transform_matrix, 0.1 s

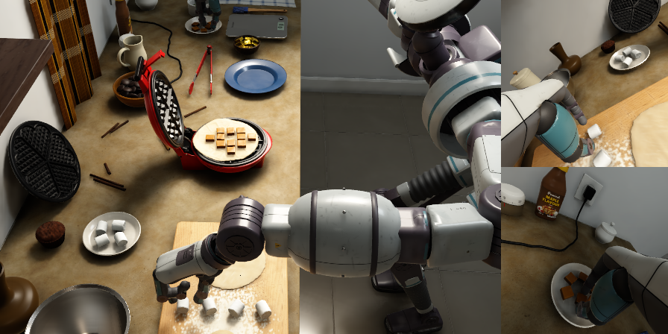R 722 -642 26, 2 -1 -100, 78 -62 2, 6, tips 21 39 153, 24 77 155, 8 55 88. L 803 567 71, 0 0 -100, -100 6 0, 16, tips 21 -33 153, 23 -84 155, 9 -55 92. Camera 727 1212 999, -6 -74 -67, -100 9 0
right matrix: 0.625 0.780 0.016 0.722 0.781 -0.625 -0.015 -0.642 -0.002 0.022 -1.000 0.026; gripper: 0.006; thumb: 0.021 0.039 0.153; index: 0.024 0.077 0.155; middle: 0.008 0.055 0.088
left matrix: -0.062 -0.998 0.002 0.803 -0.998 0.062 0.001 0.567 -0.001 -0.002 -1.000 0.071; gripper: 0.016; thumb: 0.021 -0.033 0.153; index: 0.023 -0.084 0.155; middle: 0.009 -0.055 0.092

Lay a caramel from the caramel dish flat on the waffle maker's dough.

right matrix: 0.622 0.783 0.021 0.723 0.783 -0.622 -0.016 -0.637 0.001 0.026 -1.000 0.040; gripper: 0.000; thumb: 0.022 0.043 0.153; index: 0.024 0.074 0.155; middle: 0.008 0.055 0.087
left matrix: -0.062 -0.998 0.002 0.804 -0.998 0.062 0.001 0.566 -0.001 -0.002 -1.000 0.071; gripper: 0.017; index: 0.022 -0.084 0.154; middle: 0.009 -0.055 0.093
